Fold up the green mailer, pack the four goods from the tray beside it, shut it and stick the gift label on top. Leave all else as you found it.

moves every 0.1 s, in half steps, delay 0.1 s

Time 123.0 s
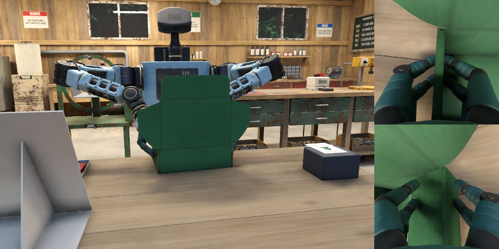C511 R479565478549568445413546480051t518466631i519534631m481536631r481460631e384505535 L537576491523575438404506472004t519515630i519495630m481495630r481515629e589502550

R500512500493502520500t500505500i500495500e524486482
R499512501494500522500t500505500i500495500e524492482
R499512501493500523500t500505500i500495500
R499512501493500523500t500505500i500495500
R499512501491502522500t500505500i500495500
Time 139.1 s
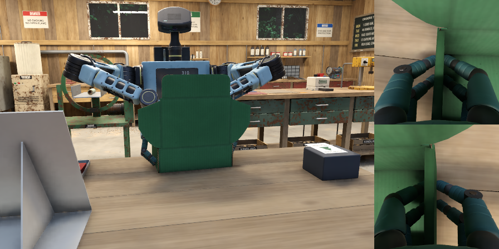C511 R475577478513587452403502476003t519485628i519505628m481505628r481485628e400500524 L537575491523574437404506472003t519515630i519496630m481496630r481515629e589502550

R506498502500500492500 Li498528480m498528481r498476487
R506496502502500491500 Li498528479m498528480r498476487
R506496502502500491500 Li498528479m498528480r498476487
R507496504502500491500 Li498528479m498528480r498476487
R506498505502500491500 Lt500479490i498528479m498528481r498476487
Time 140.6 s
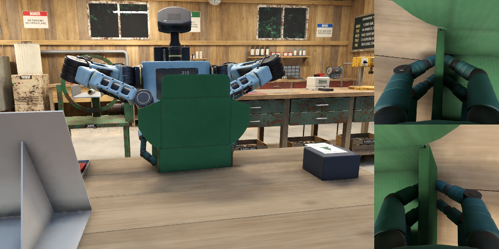C511 R474577478520586453403509476003t518484629i519504628m481505628r481485628e396501526 L537575491523574436404506472004t519515630i519496630m481496630r481515629e590502550

R506496502492500509500t500505498i500496498m500490494r500499500 Lt500491497i498513493m498512494r498493498
R504496504491502510500t500503499i500497499m500492496r500497501 Lt500492497i498511494m498510495r498495498
R504496504489502512500t500502499i500499499m500494497r500496501 Lt500493498i498509495m498508496r498496499
R504498504489502512500i500499500m500495498 Lt500494498i498508496m498507497r498497499
R503498503489500512500t500501500i500501500m500496498r500500499 Li498507496m498506497r498497499
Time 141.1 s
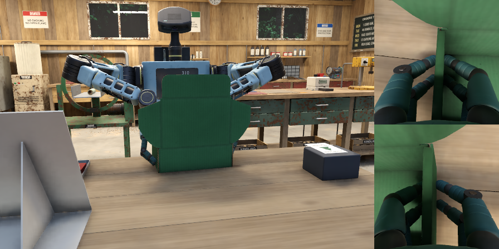C511 R474577478514585449403502476006t518483629i519506629m481505628r481482629e398501525 L537575491523574436404506472005t519516630i519495630m481495630r481516629e589502550

R503498503489500512500 Lt500494498i498507496m498506497r498498499
R502496504489500512500t500503499i500497499m500494498r500503499 Li498506496m498505497r498498499
R500496503489500512500t500503499r500502500 Lt500495498i498506497m498505497r498499499
Rt500503500m500495499 Li498506497m498505497r498499499
R501498501i500497500m500496499 Li498506498m498505498r498499500
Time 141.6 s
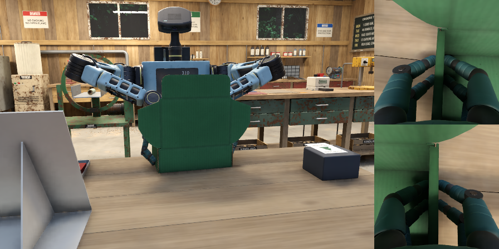C511 R474577478507582444403492476007t518484629i519507629m481504628r481482629e402500523 L537575491523574436404506472006t519516631i519495630m481495630r481517629e589502550

Rm500497499 Li498505498m498505498r498499500
Li498505498m498505499r498499500
Li498505497m498505498r498498499
Rr500503499 Li498505497m498505498r498498500
Li498505498m498505498r498499500
Li498505498m498505498r498499500
R501498501496500502500i500496498r500504499 Li498506497m498506497r498497499
R503498500493500502500m500496498 Lt500494498i498507497m498506497r498497499
R503496497489500501500 Li498507497m498506497r498497499
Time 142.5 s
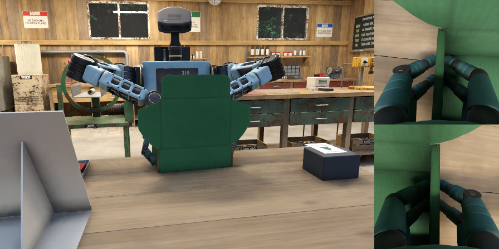C511 R474577478506581442403490476006t518484630i519507630m481504629r481481629e403500523 L537575491523574436404506472006t519517630i519495630m481495630r481517629e589502550

R503496497487500499500t501501499i500499499m500499500r500501500 Li498507497m498506497r498497499
R504496496484500499500t501502499i500498499r500502499 Li498507497m498506497r498497499
R504496496484500499500i499497499m499498499r500504499 Li498507496m498506497r498497499
R505496497486500501500t500501500i500498499m499499500r500502499 Li498507496m498506497r498498499
R504494498486500501500t500502500i500497499m500498499r500503499e508496497 Li498507496m498506497r498498499
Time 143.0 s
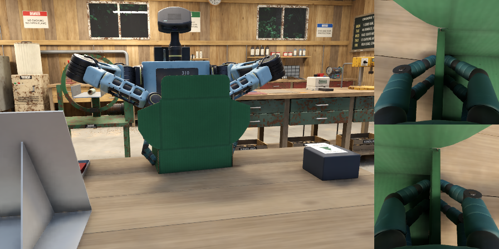C511 R475576477506577436404488476007t519484630i519507630m481504629r481481629e403500522 L537575491523574436404506472006t519517630i519495630m481495630r481517629e589502550

R504496498486500501500i500496498r500504499 Li498507497m498506497r498498499
Rt500503499i500495497m500496498r500505498 Li498507497m498506497r498498500
Li498507497m498506497r498498500
R503500500i500495498m500497499 Li498507497m498506497r498498500
Li498507497m498507497r498498499
Li498507497m498507497r498498499
Li498507497m498507497r498498499
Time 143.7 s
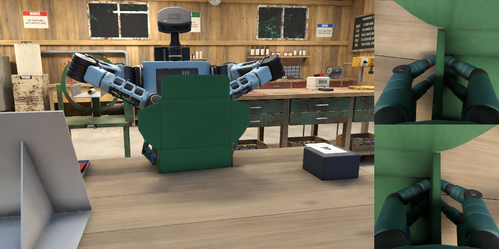C511 R475575477507573432404487476006t519485630i519507630m481504629r481482629e404500522 L537575491523573436404506472006t519516630i519495630m481494630r481517629e589502550

R503504500 Li497507496m497507497r497498499
R501508499 Li497507496m497506497r497498499
R501512499 Li497507497m497506497r497498500
R500516500 L501506499t501494498i497507497m497506497r497498500
R500512500i500494498 L501504499i497507497m497506497r497498499
R500504500 L501502499i497507497m497507497r497498499
Ri500493496m500495497r500502500 L501500499i497507497m497507497r497498499
Li497507496m497507497r497498499
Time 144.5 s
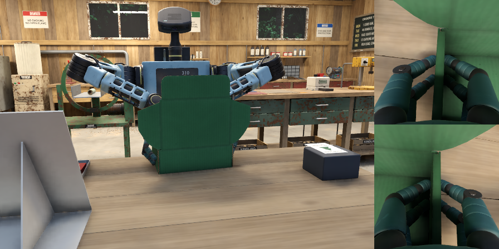C511 R475575477507574433404487476006t519485630i519507630m481504629r481482629e404500522 L537576491523574437404506472006t519517630i519495630m481494630r481517629e589502550

Ri500493497m500496498 Li497507496m497506497r497498499
R500504500i500494497r500503499 Li497507496m497506497r497498499
Rr500504499 Li497506497m497506497r497497499
Li497506497m497506497r497497499
Li498506497m497506497r497497499 B501498500
Li498506497m497506497r497497499 B503489500
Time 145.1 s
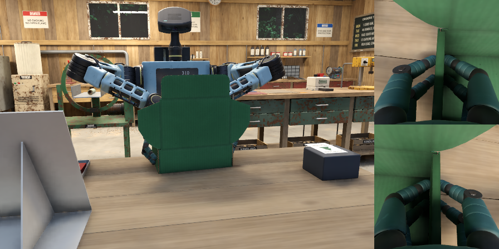C511 R475575477506573432404487477006t519485630i519507630m481504629r481481629e404500522 L537575491524573436404506472006t519517630i519495630m481495630r481517629e589502550

Ri500495498 Li498507497m497506497r497498500 B508475500
Li497507497m497507497r497498500 B512460501
Li497507497m497507497r497498500 B515450501
Li497507497m497507497r497498499 B517444501
Li497507497m497507497r497498499 B517443500
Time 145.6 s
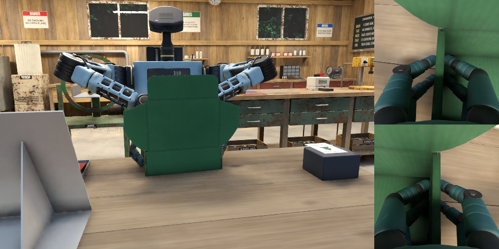C511 R462575470506573432404487477006t519484630i519507630m481503629r481481629e390500515 L524575485523573436404506471006t519516630i519495630m481494630r481517629e575502543

Li498507497m497507497r497498499 B516446501
Li498507497m497507497r497498500 B514454501
Rm500498499 L499502501i498507497m498507497r498498500 B511466501
Li498507497m498507497r498498500 B506481500
Li498507496m498507497r498498499
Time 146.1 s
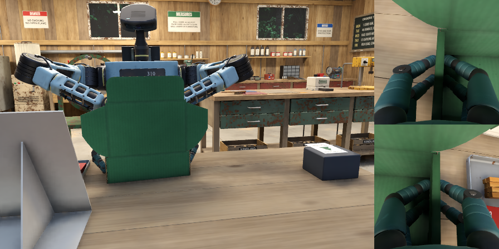C511 R437575458507574433404487476006t519484630i519507630m481503629r481481629e366500503 L499575472524573436404506471006t519516630i519495630m481494630r481517629e552502532

Li498507496m498507497r498498499
Li498507496m498507497r498498499
Li498507497m498506497r498497499
Li498507497m498506497r498497499
Li498507497m498506497r498497499
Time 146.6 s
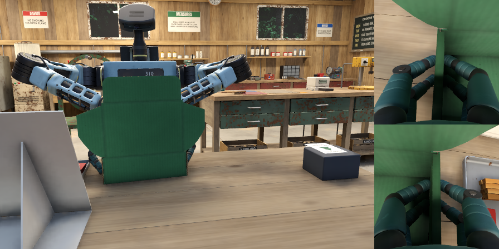C511 R436575457507573432404487476006t519484630i519507630m481504629r481481629e365500502 L498575472524573436404506471006t519516630i519495630m481495630r481517629e550502531

Li498507497m498507497r498498499
Li498507497m498507497r498498499
Li498507496m498507497r498498499
Li498507496m498507497r498498499
Li498507497m498507497r498498500
Li498507497m498507497r498498500
Rr500505499 Li498507497m498507497r498498500
R500498500500500500500t500502499i500497499m500499499r500503499 L500498500500500500500t500497499i499504498m499504498r499499499
R500494500t500501500i500499500m500499500r500501500 L500494500t500499500i500501500m500501500r500500499
R500480500t500498500i500502500m500502500r500498500 L500478500t500502500i500498500m500498500r500502500
R499452501t500496500i500504500m500504500r500496500 L500452500t500504500i500496500m500496500r500504500
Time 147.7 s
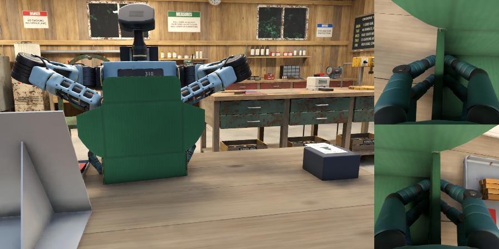C511 R436575457507574433404487476007t519484630i519507630m481504629r481481629e365500502 L498575472524574437404506471007t519517630i519494630m481494630r481518629e550502531

R502420504500500500500t500490501i500515500m500515501r500490501 L497424500497506500500t500508500i500487500m500487500r500508501
R506392508505502497500t500478501i500529500m500530501r500477501 L492404500501520501500t500508500i500484500m500484500r500508501
R493382505515504495500t500473501i500534501m500537502r500471502 L490394502504534501500t499502500m500487500r500504501
R462388501525508493500t500480500i500526500r500480501 L495392506507544501500i500493500m500493500r500499501
R423412493534510492500m500517500r500492500e428474554 L504394514507548501500e551460575
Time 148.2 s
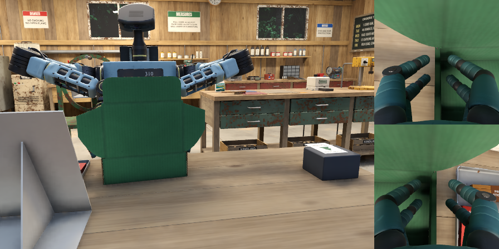C511 R437560457507576435403489476052t519464631i519532631m481529631r481461631e361493506 L497561472518574436402506479029t519525631i519480631m481480631r481525630e554496536

R392442487539514492500 L513400522504550501500r500498501
R373472481542516492500 L523406528504550501500
R364494475541518493500 L533416532503548500500
R361510473539518495500 L542426534503548500500
R362522471538518496500 L549436535501548501500
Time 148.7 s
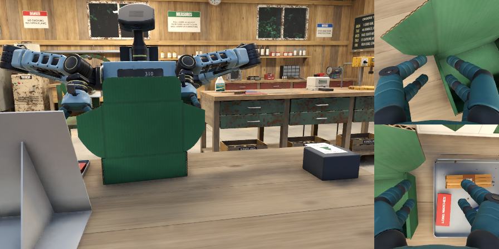C511 R416548455507589456401500484076t519454631i519546631m481546631r481453631e346492517 L500541476496577436401506514030t518523631i519477631m481477631r481523631e566491553

R362530471537518498500e472522523 L553446534501548501500
R365536471537520498500 L555454528501548501500
R366540470535522499500 L555462522500548503500
R369546467533522500500 L555470517499550504500
R369550467531522501500 L553476510496550504500
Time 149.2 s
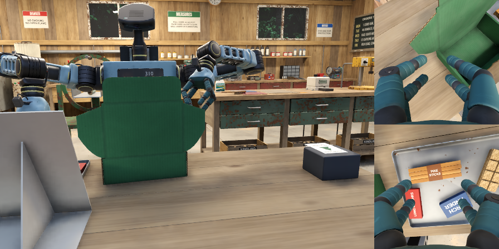C511 R389554449506598480400505497076t519454631i519546631m481546631r481454631e339498522 L510530482474578442411505546030t518523631i519477631m481477631r481523631e574497571

R372554466530522502500 L552482501495548506500
R375560475526524504500 L548486492492548506500
R379568486519524509500 L544492483491548508500
R398562495512522511500 L539498471488548508500
R432540501 L536506460486546509500
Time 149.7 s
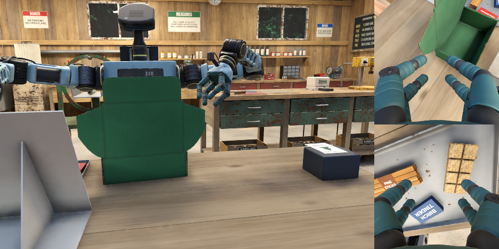C511 R363566444504600500401504514076t519454631i519546631m481546631r481454631e342502518 L519526482452574452432504573030t518523631i519477631m481477631r481523631e576502577

R467518500 L529514440484544509500
L522526418482542508500e480490418
Re505492497 L514530418483536507500
L506522442486522504500
R500500503
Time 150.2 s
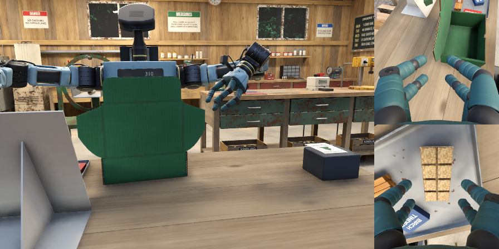C511 R354571444500600502402500520076t519454631i519546631m481546631r481454631e342504518 L524529469434566463458508590030t518523631i519477631m481477631r481523631e573501565

hold
L499498504499500499500
hold
Rt500505500i500495500m500496500r500504500
R499514501
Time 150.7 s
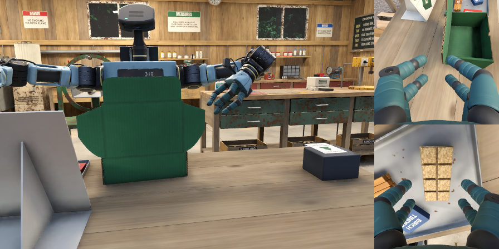C511 R354571444500600502402500520076t519454631i519546631m481546631r481454631e342503518 L524530466432564464462511592030t518523631i519477631m481477631r481523631e572501561

R500530503t500505500i500495500m500496500r500504500
R499542504497500500500t500505500i500495500m500496500r500504500
R499546504t500505500i500495500m500495500r500505500
R499536504t500505500i500495500
R500520503497500500500t500505500i500495500m500495500r500505500
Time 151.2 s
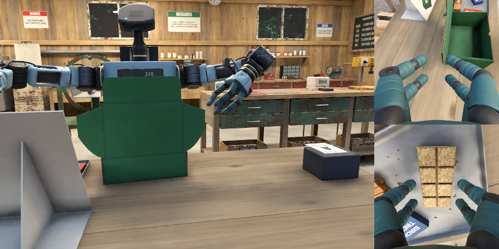C511 R354577444500600501402500520062t519461631i519539631m481541631r481459631e342505517 L524530465432564464462511592030t518523631i519477631m481477631r481523631e572501561

Rt500505500i500495500m500495500r500505500
Rt500505500i500495500m500495500r500505500
R500498503t500501500i500495500m500495500r500505500
Rt500499500i500501500m500495500r500505500
Rm500500499r500501500
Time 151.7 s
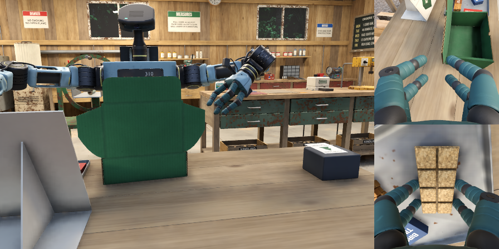C511 R354580444500600500402500520052t519466631i519535631m481535631r481465631e342506518 L524530466432564464462511592030t518523631i519477631m481477631r481523631e572501561

Rt500505499i500494499m500495499r500505499
R500490503t500509499i500487498m500488498r500512498
R500474503t500511498i500483497m500483497r500517497
R518458510500496497500r500516497
R553448528498490493500
R588444543497484492500
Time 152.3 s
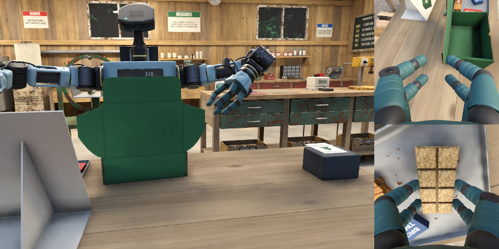C511 R355576445501600500402501519050t519468631i519534631m481533631r481467631e341505518 L524530465432564464462511592030t518523631i519477631m481477631r481523631e572501561

R612448554497480495500
R624452556498478496500
R628458555499480499500e508480494
R631462552499480499500e516472488
R632466553500480500500e526472477
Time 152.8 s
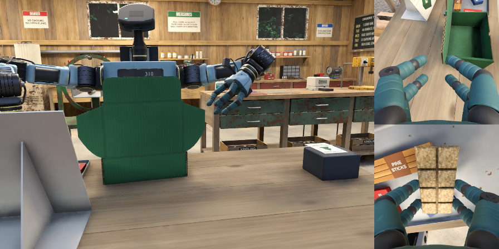C511 R378566454504600498400504506050t519468631i519534631m481533631r481467631e339502522 L524530465432564464462511592030t518523631i519477631m481477631r481523631e572501561

R634466555500482500500e535472470
R634468555499482501500
R632470553499482501500
R633474552499482501500
R633476552501484501500
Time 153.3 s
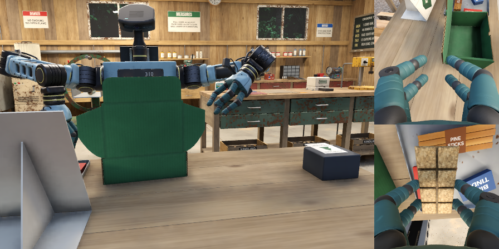C511 R405560464502600497400502493050t519468631i519534631m481533631r481467631e345496517 L524530465432564464462511592030t518523631i519477631m481477631r481523631e572501561

R635478550501484501500e581468451
R635480550501486501500
R637482547500486500500
R639484546500488500500
R639488543500488500500
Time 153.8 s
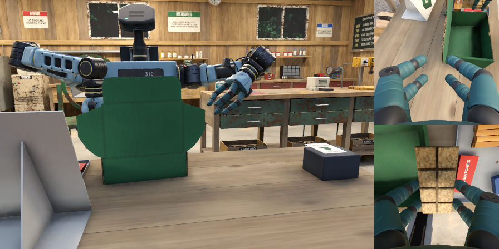C511 R433555473501600498402500483050t519468631i519534631m481533631r481467631e361490507 L525530465432564464462511592030t518523631i519477631m481477631r481523631e572501561

R640492539501490499500e620488467
R641496534501492499500e627494474
R642502527501494499500e634502482
R643508520501496499500e638514489
R623508513501498499500e620518497
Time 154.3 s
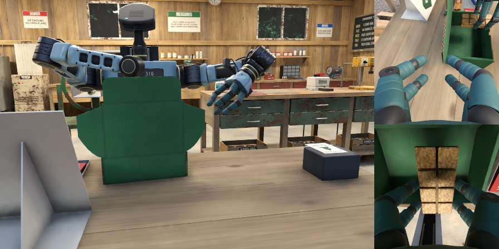C511 R461554480500600499403499477050t519468631i519534631m481533631r481467631e385488500 L525530466432564464462511592030t518523631i519477631m481477631r481523631e572501561

R578508508e579514501
R537502503
R509500502500500497500
hold
hold
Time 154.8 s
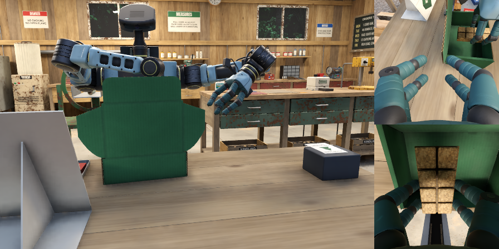C511 R474556481500600500403500476050t519468631i519534631m481533631r481467631e401489500 L525530466432564464462511592030t518523631i519477631m481477631r481523631e572501561

R500540500
R501580499
R500614497
R500618497
R499596499
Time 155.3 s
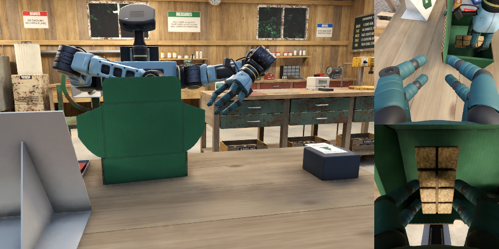C511 R475568480500600500403500476050t519468631i519534631m481533631r481467631e402494499 L525530466432564464462511592030t518523631i519477631m481477631r481523631e572501561

R499566501
R497536503
hold
hold
hold
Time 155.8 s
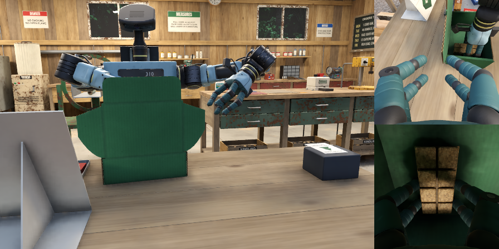C511 R475580480500600500403500476050t519468631i519534631m481533631r481467631e404501498 L525530466432564464462511592030t518523631i519477631m481477631r481523631e572501561

hold
R499498501
hold
R499496501t500505500i500492499m500492499r500508499
R499494501t500501500i500501500m500501500r500501500
R499476501t500498500i500502500m500502500r500498500
R499448501t500496500i500504500m500504500r500496500
R480420504499508499500t500489500i500510500m500510500r500489500
R452404508499520499500t500487500i500511500m500512500r500487500
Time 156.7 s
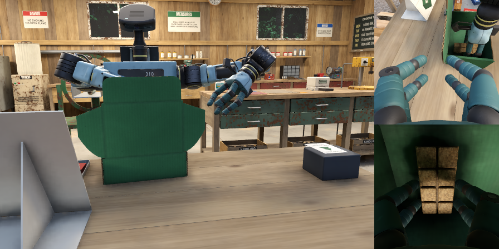C511 R475577480500600500403500476054t519465631i519536631m481536631r481465631e403500498 L525530465432564464462511592030t518523631i519477631m481477631r481523631e572501561

R418406508497534497500t500491500m500509500r500490500e414436509
R394418502499544499500i500504500m500504500
R378436493499548499500
R370454486500550500500
R367470481500552500500
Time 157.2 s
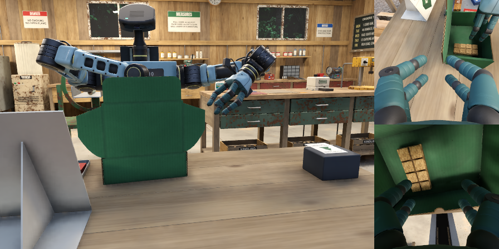C511 R460559480502600498400502498076t519454631i519546631m481546631r481454631e386488500 L525530466432564464462511592030t518523631i519477631m481477631r481523631e572501561

R365482477500552500500
R364492473503552500500e393500539
R361500470503552500500
R358508470503552500500
R358514470503552500500
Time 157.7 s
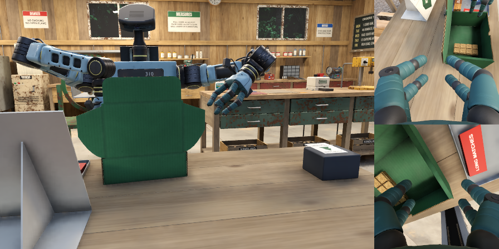C511 R433555475502600497406503533076t519454631i519547631m481546631r481453631e363487507 L525530466432564464462511592030t518523631i519477631m481477631r481523631e572501561

R358520470503550500500
R357526472503550500500
R358534473504550501500e429532552
R358542479503550503500e439534550
R365552490503548503500e441550552
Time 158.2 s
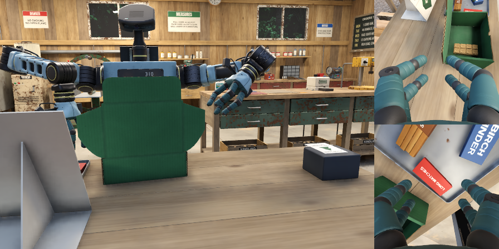C511 R405559469503600498423503564076t519454631i519547631m481546631r481453631e344493518 L525530466432564464462511592030t518523631i519477631m481477631r481523631e572501561

R371564506502548504500
R396560515503540505500
R434540514502526504500
hold
R492506503 L501500501
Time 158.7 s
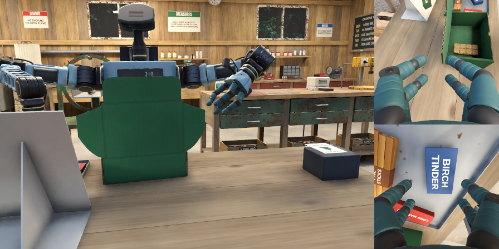C511 R382570469501600500445501584076t519454631i519547631m481546631r481453631e334502529 L524530466432564464462511592030t518523631i519477631m481477631r481523631e572501561

hold
hold
R497516503t500505500i500495500m500495500r500504500
R496532502
R496546499t500505500i500495500r500504500e505518488
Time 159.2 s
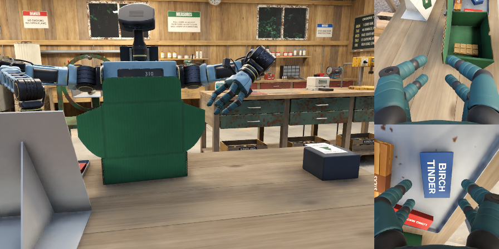C511 R381571470501600500447500585075t519455631i519546631m481546631r481454631e333503529 L524530465432564464462511592030t518523631i519477631m481477631r481523631e572501561

R496548499t500505500i500495500m500495500r500505500
R497534500499500501500t500505500i500495500m500495500r500505500
R499518501t500505500i500495500m500495500r500505500
Rt500505500i500495500m500495500r500505500
R500500503500500500500t500505500i500495500m500495500r500505500
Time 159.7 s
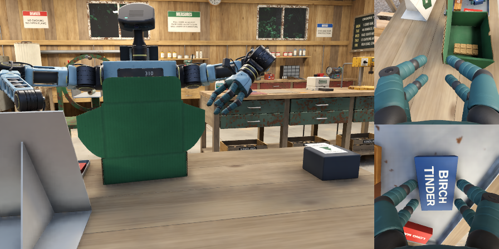C511 R380579469500600500447500585059t519463631i519538631m481539631r481460631e334505528 L524530465432564464462511592030t518523631i519477631m481477631r481523631e572501561

Rt500505500i500495500m500495500r500505500
Rt500505500i500495500m500495500r500505500
Rt499500500i500500499m500500499r500505500
Ri500499500m500499500r500501500
R499490501t500504499i500493499m500493499r500506499
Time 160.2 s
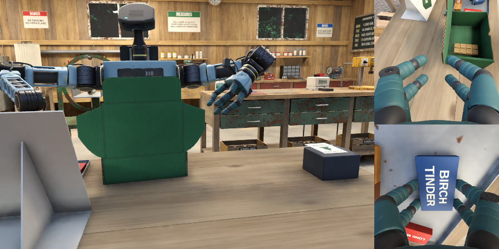C511 R380579469500600500447500585052t519467631i519535631m481535631r481466631e334506528 L525530465432564464462511592030t518523631i519477631m481477631r481523631e572501561

R499474501t500509499i500486498m500486498r500511498
R516456503500492500500t500512498i500483497m500483497r500515497
R545446510500478497500t500511498r500515497
R570442514498464496500
R586444515498456496500
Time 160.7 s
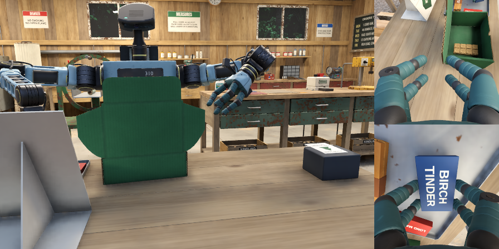C511 R382574470500600500443500582049t518468631i519533631m481533631r481468631e334504528 L524530465432564464462511592030t518523631i519477631m481477631r481523631e572501561

R593446516498452496500
R596450516500450497500e541468456
R597454514500450497500e546466455
R597458514500452497500e552466453
R600464514500452497500
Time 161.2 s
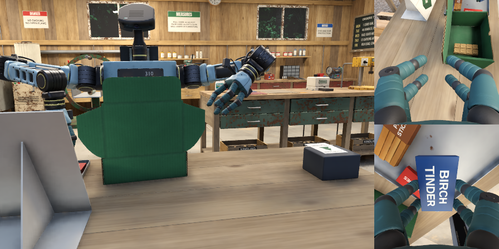C511 R401563472502600499420502559049t519468631i519533631m481533631r481468631e340499520 L524531465432564464462511592030t518523631i519477631m481477631r481523631e572501561

R603468514500452497500
R603474514500452497500
R606480514500452497500
R604484512499452499500
R605488511499452499500e584484457
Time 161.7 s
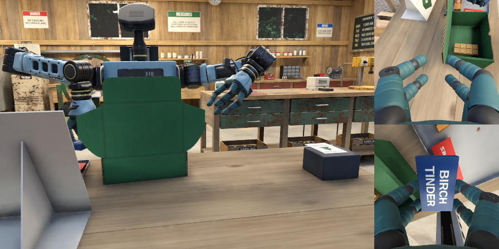C511 R422557474503600500404503529049t519468631i519533631m481533631r481468631e353494510 L525530465432564464462511592030t518523631i519477631m481477631r481523631e572501561

R605492508497452500500
R604498507499450501500
R602500505497450503500
R599502503499452504500
R581502502497460503500
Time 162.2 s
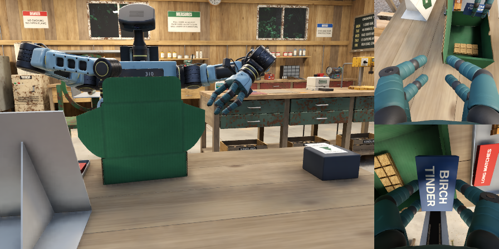C511 R444556475502600501400502494049t519468631i519533631m481533631r481468631e371492502 L525530465432564464462511592030t518523631i519477631m481477631r481523631e572501561

R550502501
R521500500
hold
hold
hold
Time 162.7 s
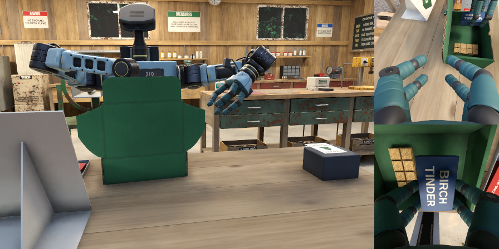C511 R454556475500600500403500477049t519468631i519533631m481533631r481468631e382492499 L525530465432564464462511592030t518523631i519477631m481477631r481523631e572501561

hold
hold
R496498502
hold
hold
